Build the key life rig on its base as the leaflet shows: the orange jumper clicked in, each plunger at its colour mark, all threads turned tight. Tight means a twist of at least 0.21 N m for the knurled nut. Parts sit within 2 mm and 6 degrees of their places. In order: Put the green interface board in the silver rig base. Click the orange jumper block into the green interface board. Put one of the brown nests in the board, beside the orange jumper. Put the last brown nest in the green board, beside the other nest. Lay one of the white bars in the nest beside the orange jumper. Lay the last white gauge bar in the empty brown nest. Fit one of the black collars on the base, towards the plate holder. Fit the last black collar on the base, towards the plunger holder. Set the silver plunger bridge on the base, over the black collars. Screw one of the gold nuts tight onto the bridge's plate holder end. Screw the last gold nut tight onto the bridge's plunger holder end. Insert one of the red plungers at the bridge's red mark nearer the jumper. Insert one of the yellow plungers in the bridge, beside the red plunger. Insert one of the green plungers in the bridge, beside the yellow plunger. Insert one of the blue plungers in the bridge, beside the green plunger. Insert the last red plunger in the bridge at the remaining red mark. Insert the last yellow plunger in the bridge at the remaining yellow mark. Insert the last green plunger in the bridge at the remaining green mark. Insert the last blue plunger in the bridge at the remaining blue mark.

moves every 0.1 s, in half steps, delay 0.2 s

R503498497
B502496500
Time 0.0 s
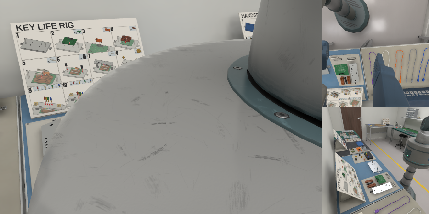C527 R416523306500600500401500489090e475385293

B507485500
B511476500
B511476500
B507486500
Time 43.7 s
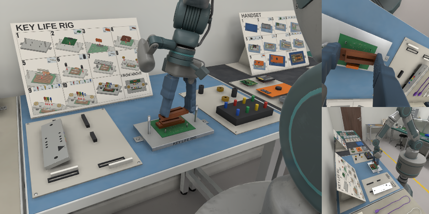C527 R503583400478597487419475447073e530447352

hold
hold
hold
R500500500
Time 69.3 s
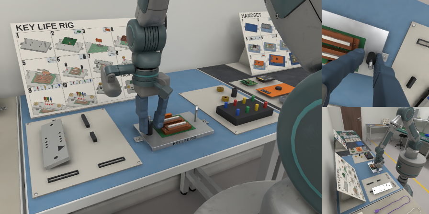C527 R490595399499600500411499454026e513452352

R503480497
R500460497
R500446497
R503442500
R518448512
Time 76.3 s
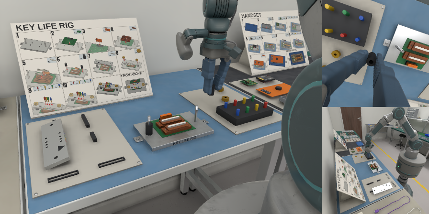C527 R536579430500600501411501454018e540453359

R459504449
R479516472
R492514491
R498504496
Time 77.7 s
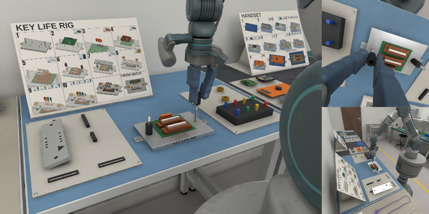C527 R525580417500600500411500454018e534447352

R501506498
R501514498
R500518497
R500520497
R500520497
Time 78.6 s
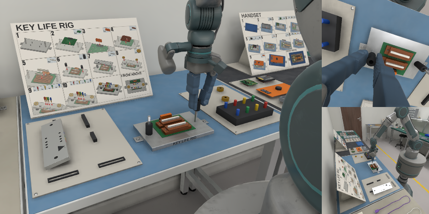C527 R525585417500600500411500454018e533449355

R500494500
hold
R501498498
R500502497
R500506497
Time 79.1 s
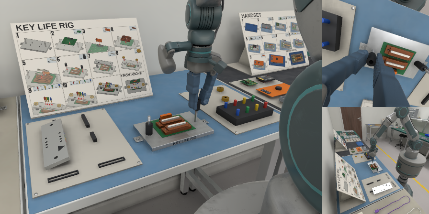C527 R525585417500600500411500454018e534449355

hold
hold
hold
hold
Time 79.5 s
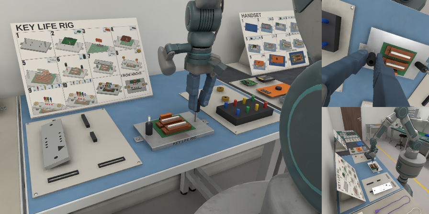C527 R525586417500600500411500454018e533450355

R501498498
R501508498
R501526498
R500536500
R500538500500500500500
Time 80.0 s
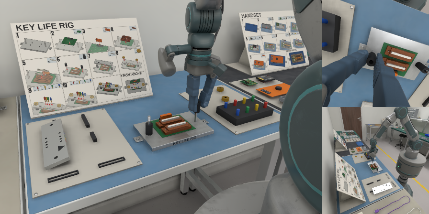C527 R525587417500600500411500454018e533450356

R500528497
R500514497
R500502497500500500510
R501498498500500500508
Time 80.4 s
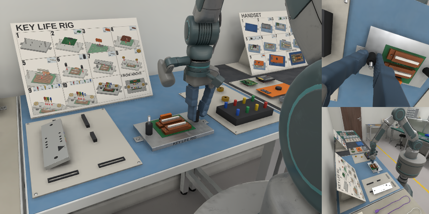C527 R525595417500600499411500454018e533454361

R501496498
hold
hold
hold
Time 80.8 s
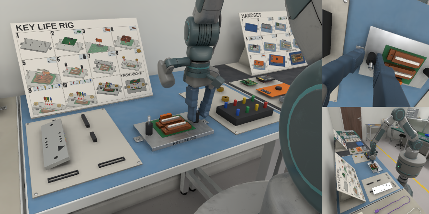C527 R525596417500600500411500454026e533455361

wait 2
R500482497
R498464496
R498450496
R497446497
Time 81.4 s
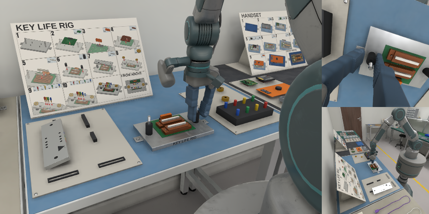C527 R525595417500600499411500454026e533454360

R490444497
R475448490500500500538
R444464480
R417480472501502498500
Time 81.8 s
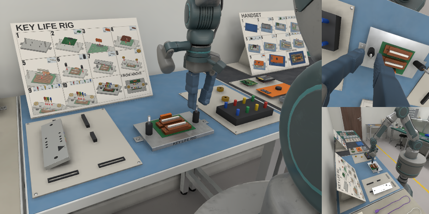C527 R524583417500600500411500454026e533448354

R403490468
R400494465
R401498466501500498500
R401500466501502498500
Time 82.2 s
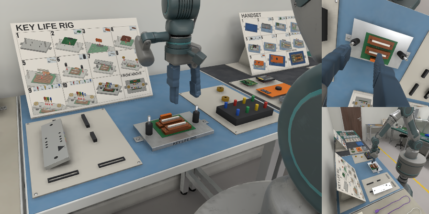C527 R508578412501600501411501455064e526445348

R401504464
R402506465502502501500
R403506468503502500500
R401508466
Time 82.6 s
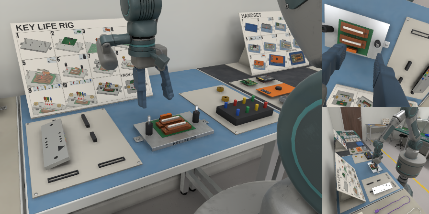C527 R486579404503600501410503456064e514446345

R401510466
R404510466502502501500
R404512466503502500500
R404514466
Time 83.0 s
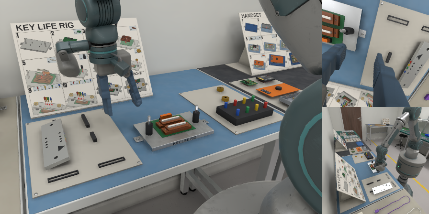C527 R465581398504600503410504457064e502449342

R404516466500502500500
R406518467502502501500
R410522468
R417526472502500501500
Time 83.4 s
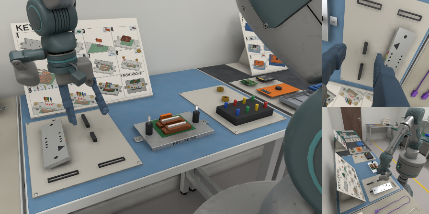C527 R443585391505600504409506459064e490455340

R440528479
R464524487500500500500
R487512494
hold
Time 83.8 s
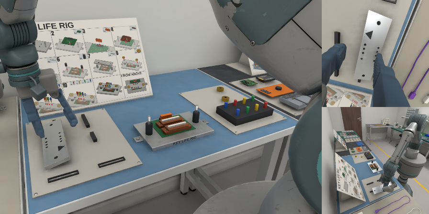C527 R427590385506600505409507459064e479464338

hold
hold
hold
hold
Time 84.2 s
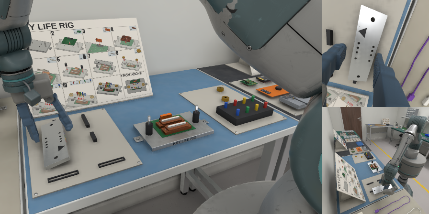C527 R424592384506600504409507459064e477466338

R504498498
hold
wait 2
R503508500
R504520498
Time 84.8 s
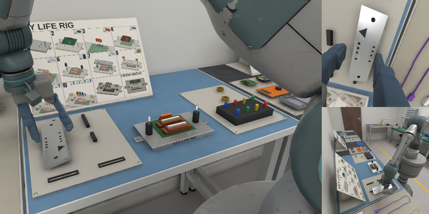C527 R424593385506600504409507459064e477465338

R504526498
R501522498
R503512500
R506502499
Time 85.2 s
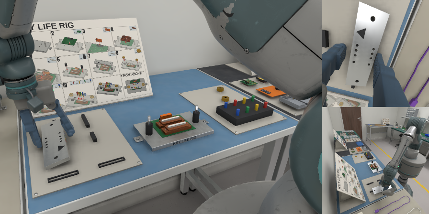C527 R424597385506600504409507459064e476468339

hold
hold
hold
R501496498500500500484
hold
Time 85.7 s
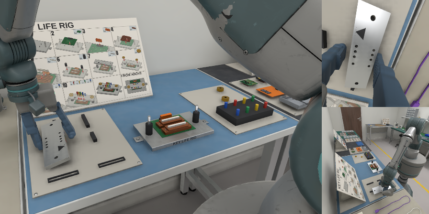C527 R425598385506600504409507459064e476468340

hold
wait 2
R503498500500500500492
hold
hold
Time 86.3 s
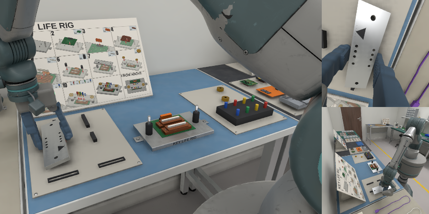C527 R424598385506600504409507459056e476468340

R504480498
R512462502502504501500
R537454512500516503500
R566456523499528504500
R587460529498538506500
R593462531498546506500
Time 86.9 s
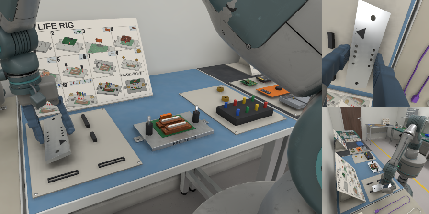C527 R428593386505600504407506464056e480464339

R594468533498550506500
R596470534499554507500
R596472534501556508500
R596472534501558508500
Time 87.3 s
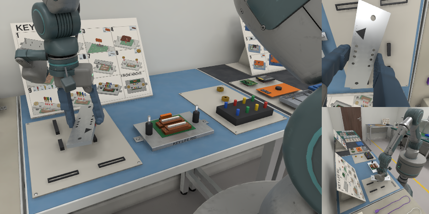C527 R447586393500600502400500496056e493455342

R598474535502558507500
R598474535502558507500
R598476535505558507500
R598480535506556505500
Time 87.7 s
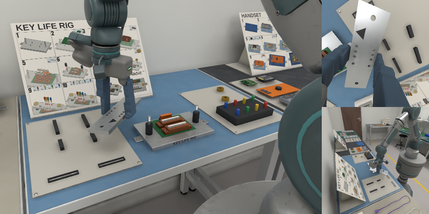C527 R467581401493600503408493538056e507448343

R599482536506552505500
R599486536505548504500
R596494534505544504500
R587502532506536502500
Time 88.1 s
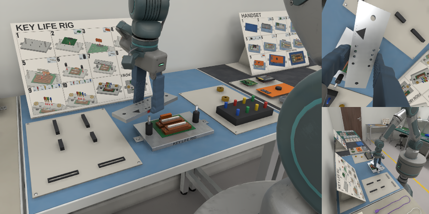C527 R488577409490599510432486572056e520443343

R558514521503522500500
R528524510501512498500
R509518502
hold
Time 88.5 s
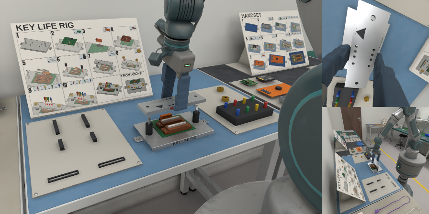C527 R506578415491598515454482587056e528443345

hold
hold
hold
hold
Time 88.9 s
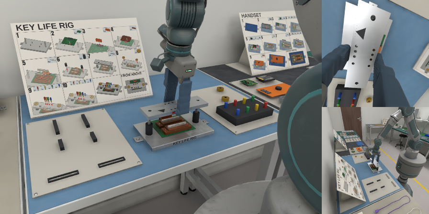C527 R507581416492598516455482588056e527444347

R498496499
hold
R500496497
hold
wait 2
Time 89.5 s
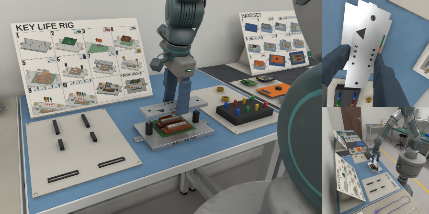C527 R507581416492598516455482587056e527444347

R500500497
R501506496
R501512496
R501516498
R501518498
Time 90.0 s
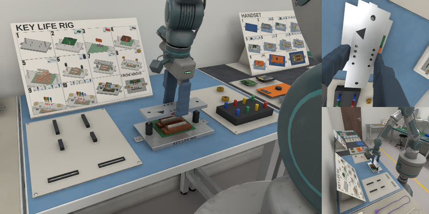C527 R506583415492598516455482587056e527444347

R501518498
R501510498
hold
hold
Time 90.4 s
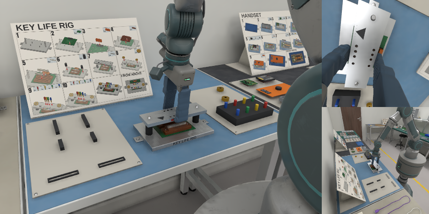C527 R506587416492598516455482588056e526447350

R501500498
R501504498
R501504498
R500502497500500500510
R500498497500500500506
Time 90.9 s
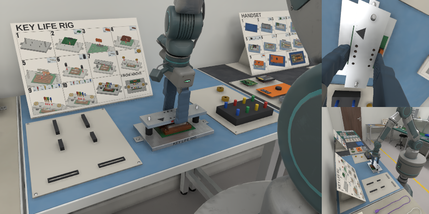C527 R507588416492598516455482588056e526447351

hold
R501498498
hold
hold
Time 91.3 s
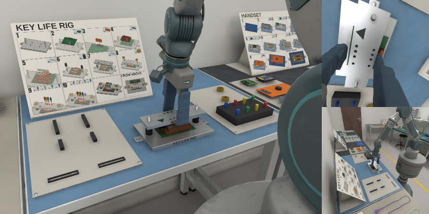C527 R506588415492598516455482588062e526448351

hold
R501478498500496500500
R506460505500490500473
R528452523500468500500
R551460542498446499500
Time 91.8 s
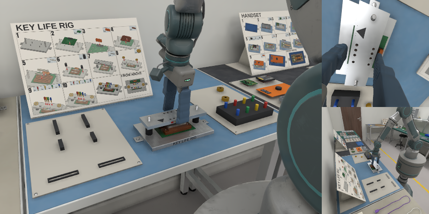C527 R506587416492598516454482587062e526447351

R567476551498432499500
R568494553498426499500
R565504550500422497500
R563508549498422496500
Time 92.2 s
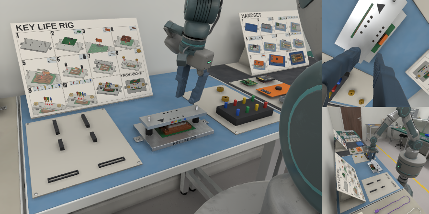C527 R516579423488599511427483566035e533446351

R562508545501422496500
R560512543501422496500
R560514543501422496500
R560516546501422496500
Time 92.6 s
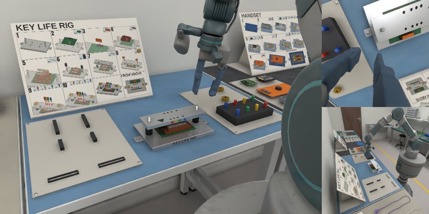C527 R531581435486599502401486508035e541454361

R562518547503422497500
R563522549503422497500
R568526550503426497500
R565530550503432497500
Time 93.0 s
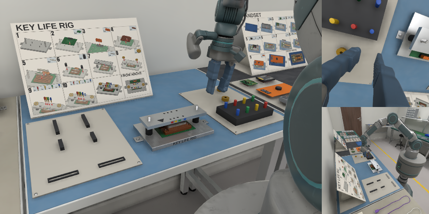C527 R545586445489599495413488452035e546465370

R551528539503448497500
R532524524503466497500
R515512510501484498500
hold
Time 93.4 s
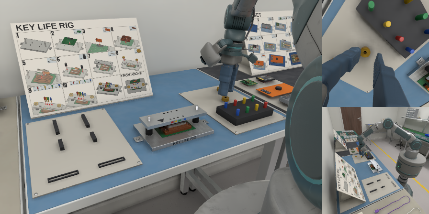C527 R556591455493600493440490420035e552478378

hold
hold
hold
hold
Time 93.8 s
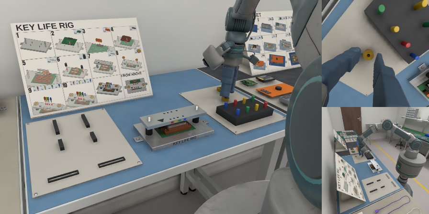C527 R558593456494600492446491416035e553480379

hold
R497496497
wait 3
R498510499
R498522499
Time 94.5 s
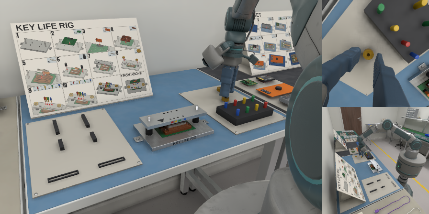C527 R558593456495600493446491416035e552480379

R498526499
R500522497
R501512498
R502502501
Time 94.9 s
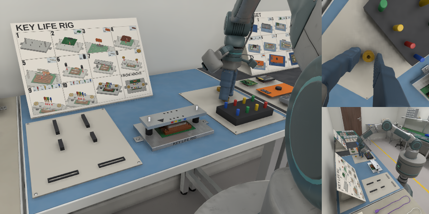C527 R558597456495600492446491416035e552483381

hold
hold
R500498497501500498484
hold
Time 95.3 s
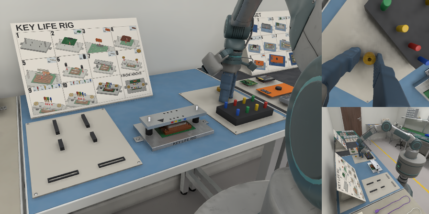C527 R558599457495600492446491416035e553484381

hold
R498496499
hold
hold
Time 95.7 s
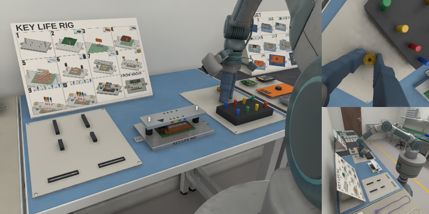C527 R558599457495600493446491416025e553484381

hold
R495480493502496501500
R487464487500488500500
R467454468500470500500
R445460448500450500500
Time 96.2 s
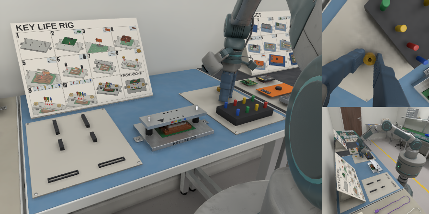C527 R558597456495600493448492415025e552483381

R434464439500436500500
R432468437498430499500
R435472440498428499500
R438474443497428500500
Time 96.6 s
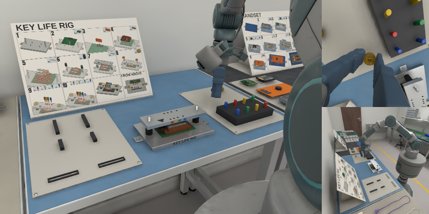C527 R548590447498600493478492403025e546471374

R443476446497426500500
R445478448500426500500
R445480448500428500500
R445480448500426500500
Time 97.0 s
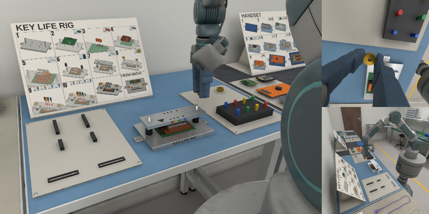C527 R535585435503600492532492405025e538461367

R445480448498426499500
R442480448500426500500
R440482447500428500500
R442484445500428500500
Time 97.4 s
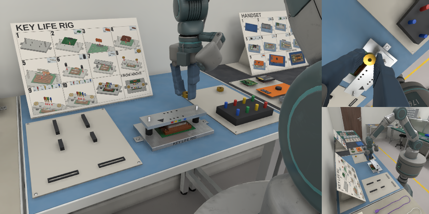C527 R523581425507600496577492436025e530453358

R438486443497428500500
R434488439499428502500
R431494436500432500500
R435502440500442500500
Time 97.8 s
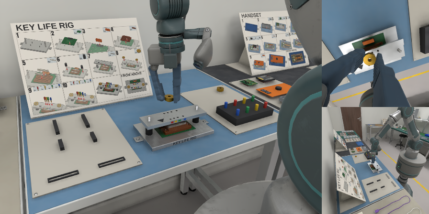C527 R508578412509600500599491492025e524446349

R456516459499462502500
R479526481499480502500
R497518495
R501504498
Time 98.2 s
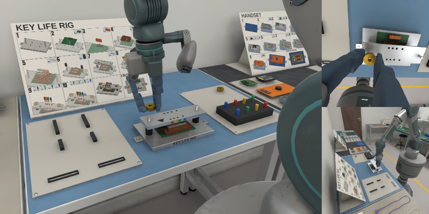C527 R496580401509600504595491529025e517444343

R503496497
hold
hold
hold
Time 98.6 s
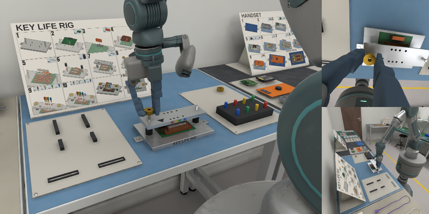C527 R495582401508600504595491530025e516445344

R504498498
R506498499
hold
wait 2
R500500497
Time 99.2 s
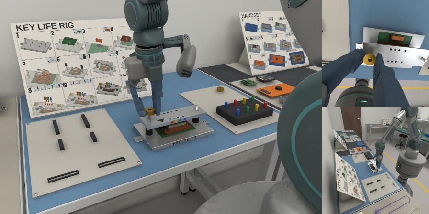C527 R496582401508600504595491530025e516445344

R500506497
R500514497
R501518498
R501512498
hold
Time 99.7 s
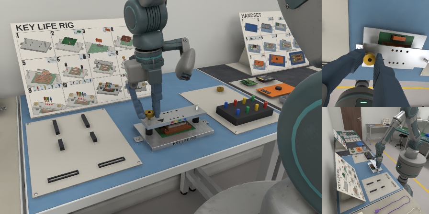C527 R496585401508600503595491530025e516446345

hold
R503498497500522500500
R503498493500548500500
R503498490502576501500
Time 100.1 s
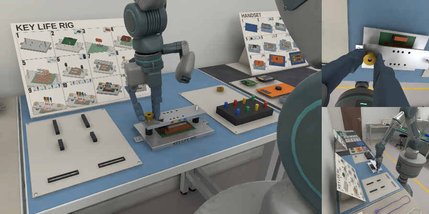C527 R496586401508600503595491529025e515447346

R501498486502598501500
R499498486500608500500
R496498486499610502500
R494498488499610502500
